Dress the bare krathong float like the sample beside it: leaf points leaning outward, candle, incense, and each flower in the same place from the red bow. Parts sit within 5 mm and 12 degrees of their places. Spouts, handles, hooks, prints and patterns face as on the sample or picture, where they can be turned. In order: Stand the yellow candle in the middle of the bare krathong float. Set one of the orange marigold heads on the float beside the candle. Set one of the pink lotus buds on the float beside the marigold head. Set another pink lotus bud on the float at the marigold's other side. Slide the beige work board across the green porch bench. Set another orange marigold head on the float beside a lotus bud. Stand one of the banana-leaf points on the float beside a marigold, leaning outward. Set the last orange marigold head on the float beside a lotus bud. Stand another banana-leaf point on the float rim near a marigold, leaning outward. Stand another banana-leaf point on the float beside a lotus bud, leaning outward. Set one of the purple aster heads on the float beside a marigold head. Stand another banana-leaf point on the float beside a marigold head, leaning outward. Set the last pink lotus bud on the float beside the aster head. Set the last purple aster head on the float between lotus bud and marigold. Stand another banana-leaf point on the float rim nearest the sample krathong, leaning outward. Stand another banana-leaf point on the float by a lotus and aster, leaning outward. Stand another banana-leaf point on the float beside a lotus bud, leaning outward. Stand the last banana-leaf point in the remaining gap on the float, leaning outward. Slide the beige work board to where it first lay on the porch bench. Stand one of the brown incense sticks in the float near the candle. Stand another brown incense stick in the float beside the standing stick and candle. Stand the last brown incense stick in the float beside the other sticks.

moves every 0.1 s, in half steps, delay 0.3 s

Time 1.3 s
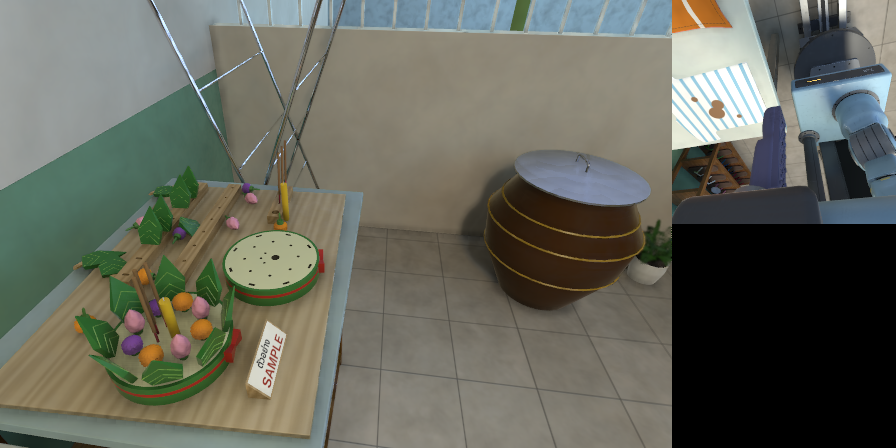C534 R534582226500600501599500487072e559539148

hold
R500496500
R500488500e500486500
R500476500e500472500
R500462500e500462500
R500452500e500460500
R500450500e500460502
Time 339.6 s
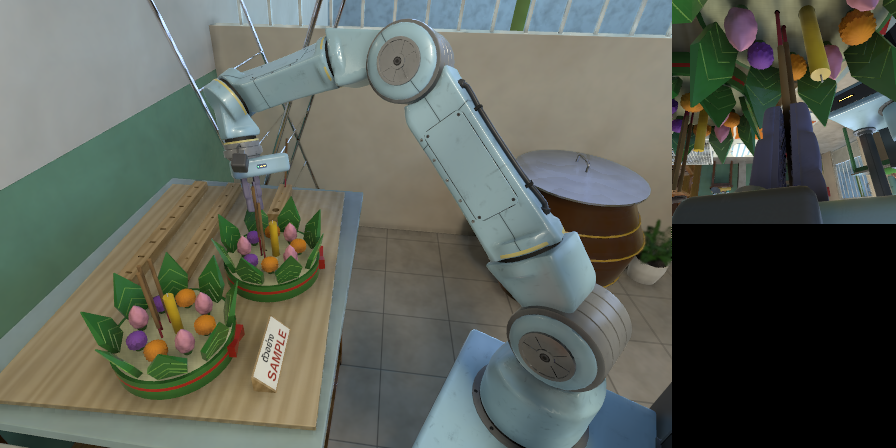C534 R464597404515593466592500539005e527528388

hold
R500510500
R500520500
R500526500
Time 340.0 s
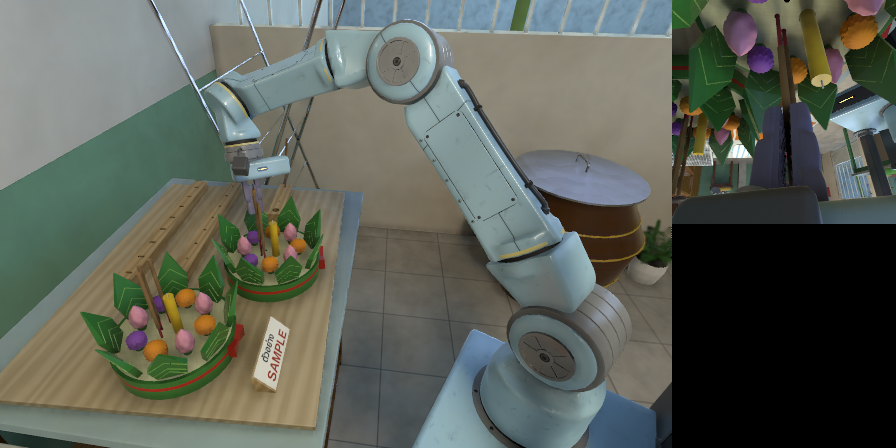C534 R464598404515593466592500539005e527528388

R500526500
R500518500
R500510500500500500510
R500508500500500500507
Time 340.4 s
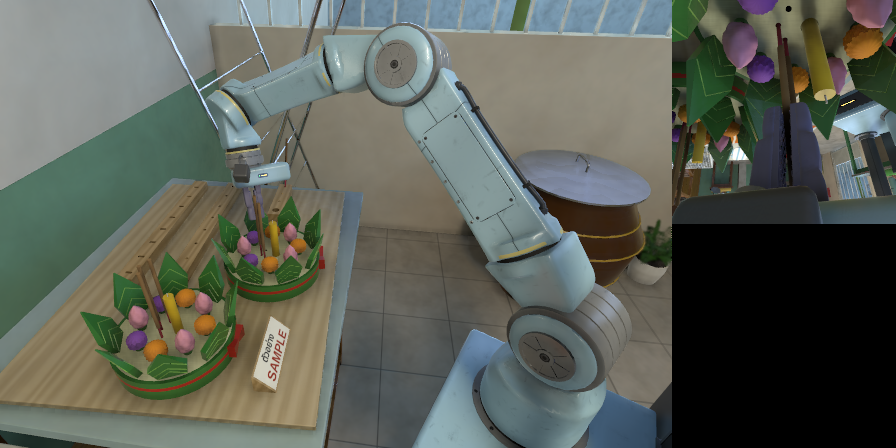C534 R464602404515593466592500539005e527529389

hold
hold
hold
hold
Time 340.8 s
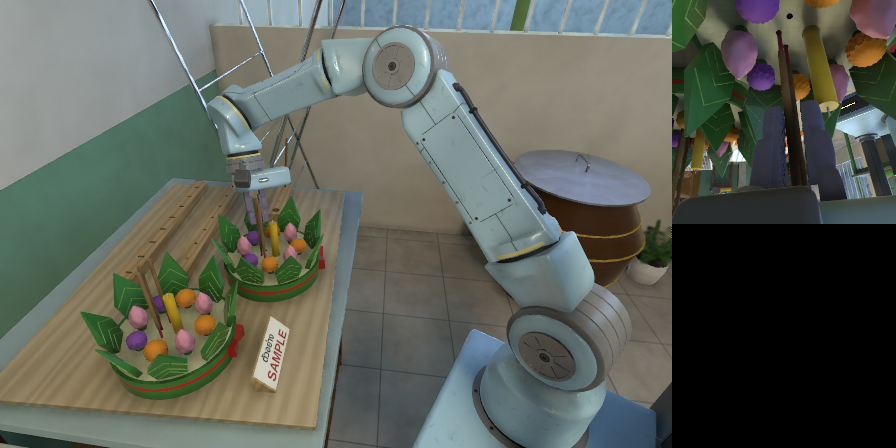C534 R464604405515593466592500539013e526530389

R498500500
R494498501
R484490517
R478482536500502500500
R475480546502508498500
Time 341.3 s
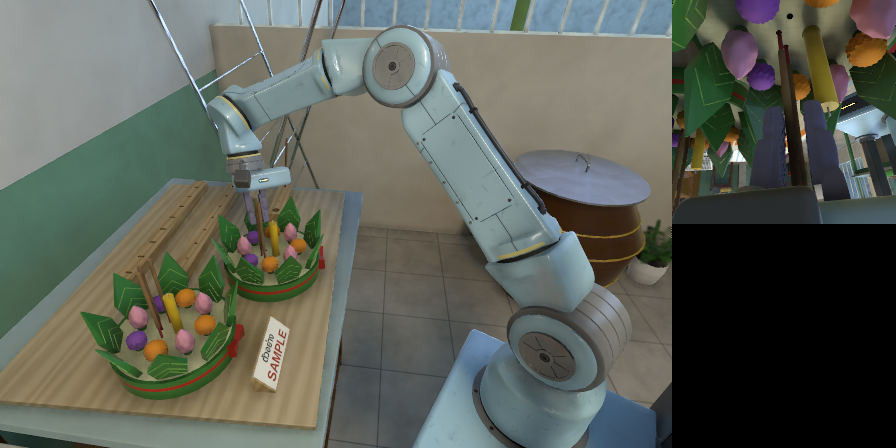C534 R464604404515593466592500539013e526530389

R479482548506518499500
R487484551510532497500
R496486558512544497500
R500486560514550497500
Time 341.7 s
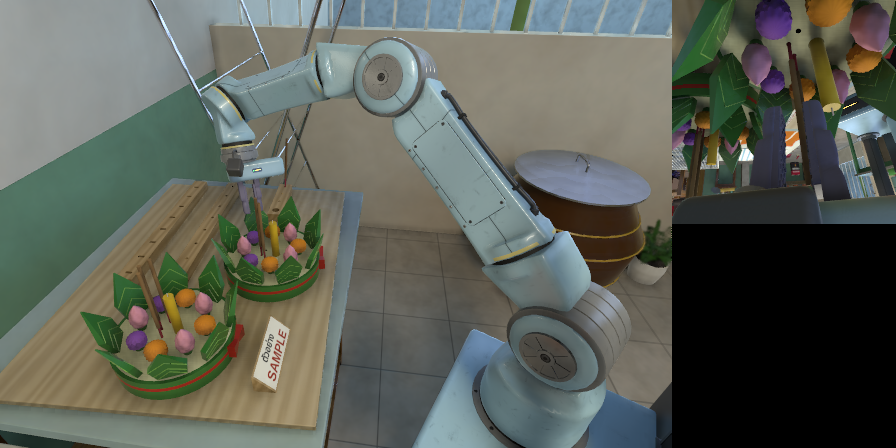C534 R460601411514593466593499537013e523534391

R504486561514552497503
R506486561512552499503
R510488563510554501500
R510490561508554501500e516504518
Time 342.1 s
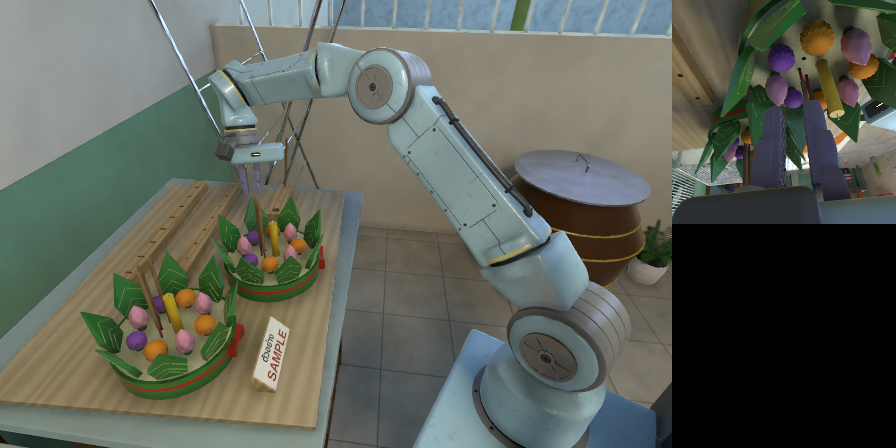C534 R458597423507596472600495507013e522537393

R510488559508552501500
R512488561508554503500
R512488561506554505500
R512488561504552504500
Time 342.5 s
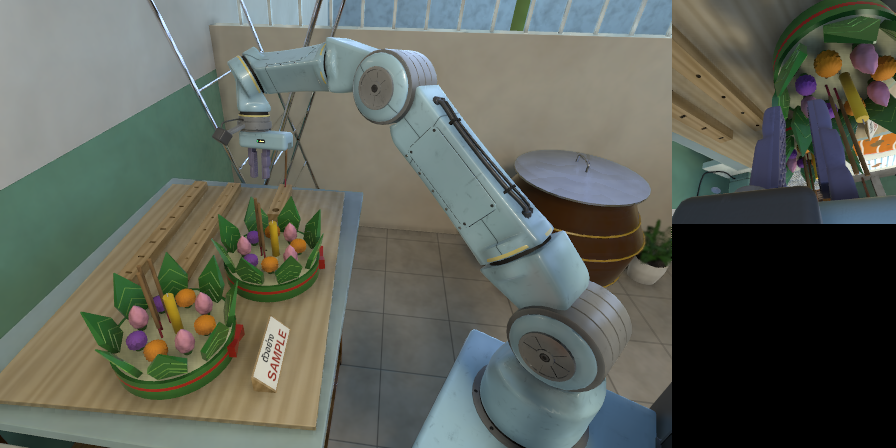C534 R460594437497598478594496466016e524537396

R512490561502552504500
R512490561501554506500
R512490561501554508500
R512490561499554510500
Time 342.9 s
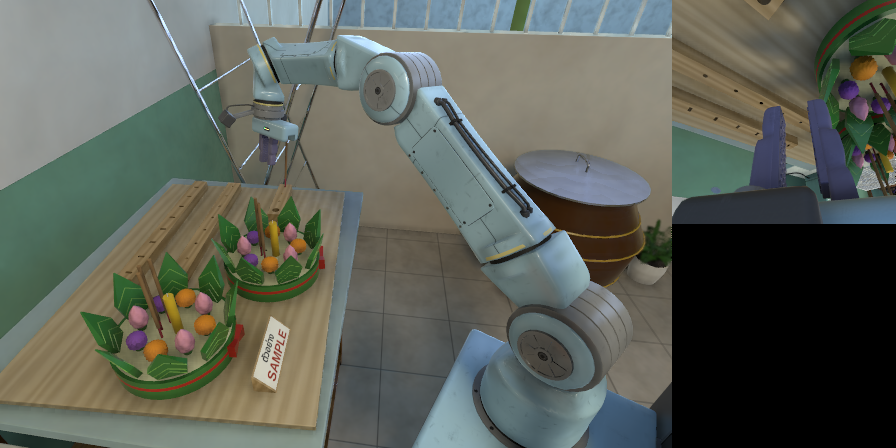C534 R463592450487598486573500432016e526539399

R514490562497552510500
R514492562497552510500
R512494561495552512500
R512492561495552514500
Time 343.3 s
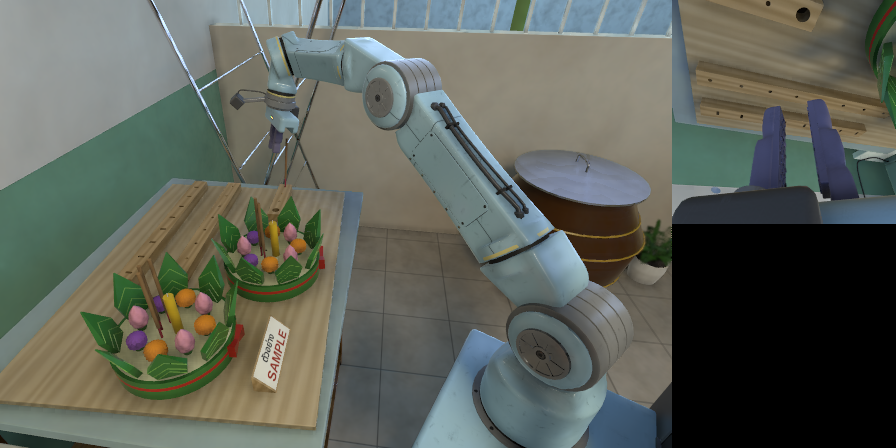C534 R465589463477597493539503408016e528542403

R514496564493552513500
R512500559490550515500
R512508557490546515500
R506518541493534511500
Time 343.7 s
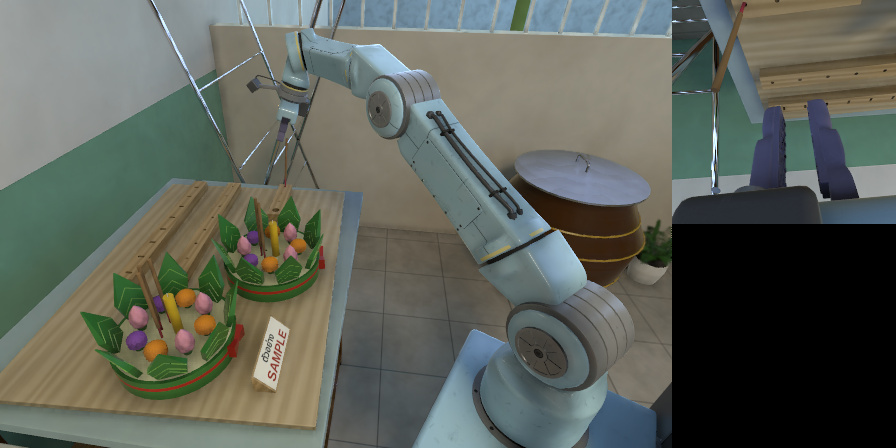C534 R468588477468595501500501400016e530548409

R502526524497522508500
R499518510500510504500
hold
hold
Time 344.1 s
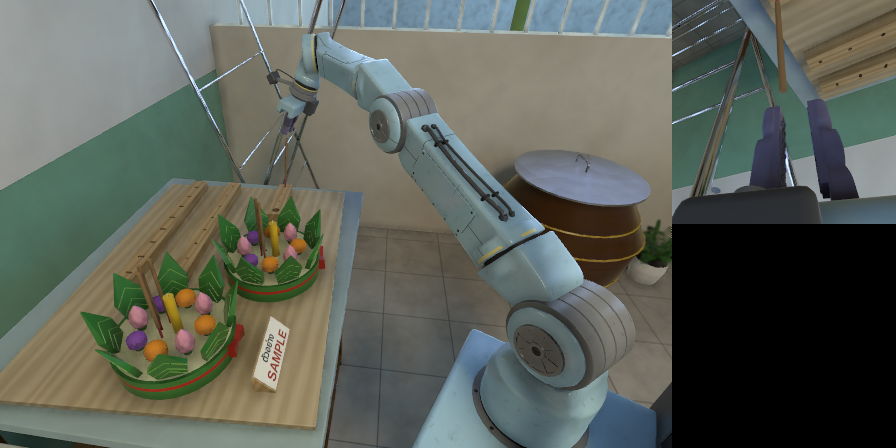C534 R470590489459591507467492406016e531557416

R498514500498498500500
R496528500496498500500
R496536498
R497532494
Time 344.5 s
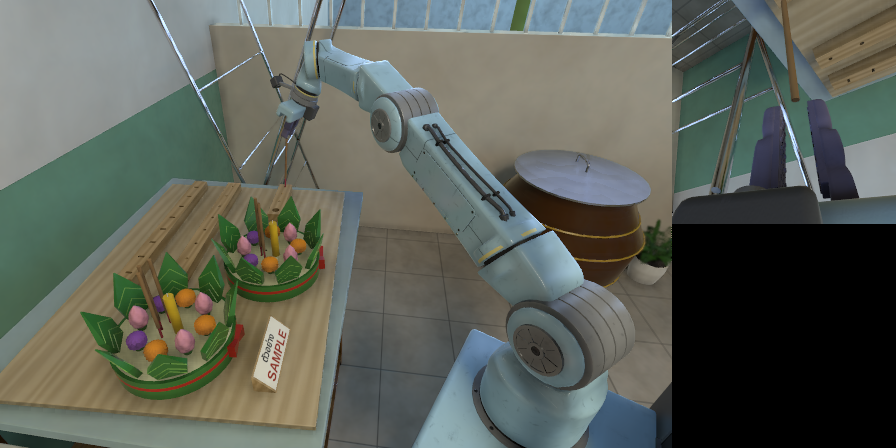C534 R470592490458590508463492407016e532556415

R497530494500500500500
R494534495
R496532496
R497530494
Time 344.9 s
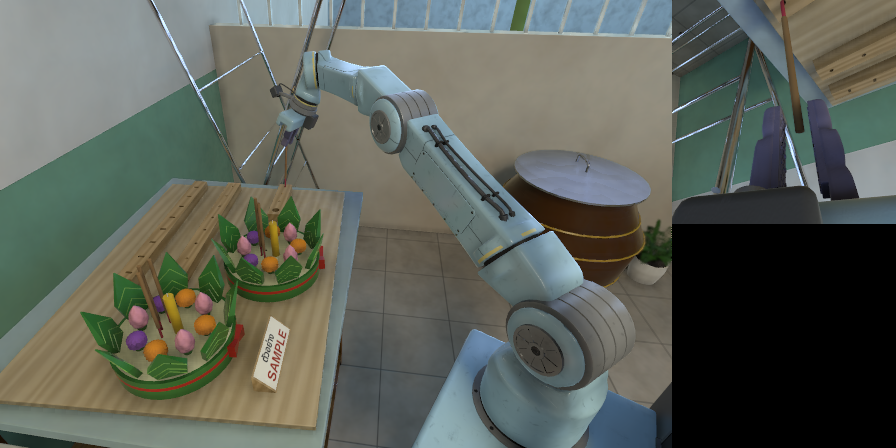C534 R470598489458591507464490407016e532557416

R497518494
R497506494
hold
hold
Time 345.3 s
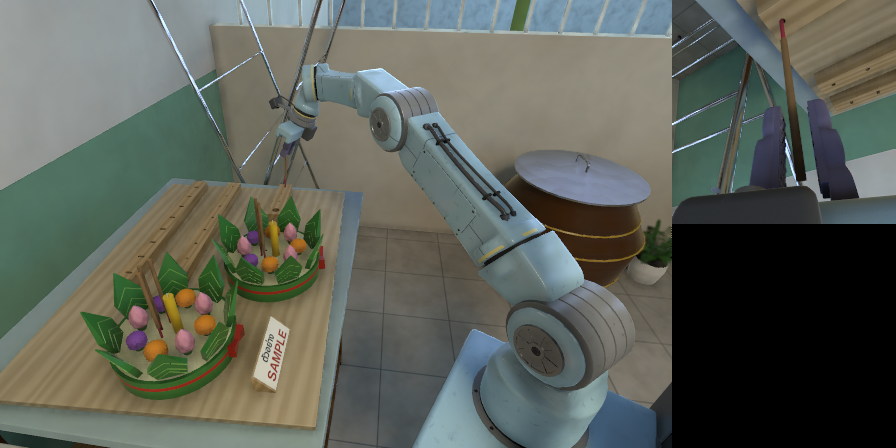C534 R469606488458591506464490407016e531556415

R502500500500500500484
hold
hold
hold
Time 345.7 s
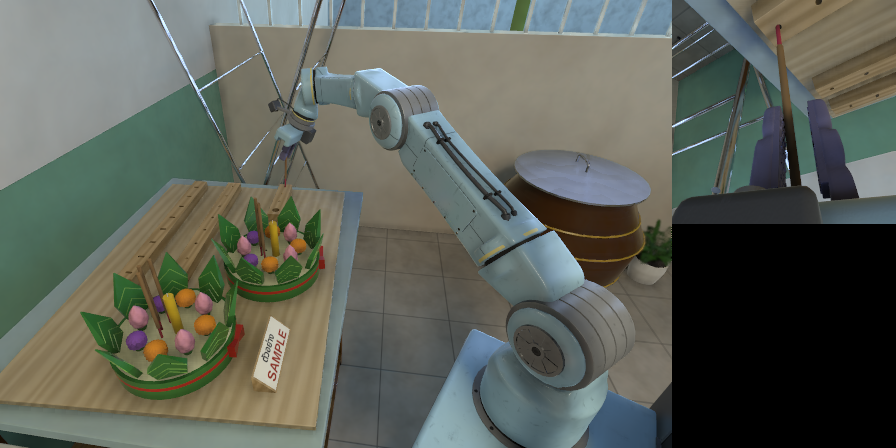C534 R468606487458591506464490407016e531555414

hold
hold
R502484502
R502464504
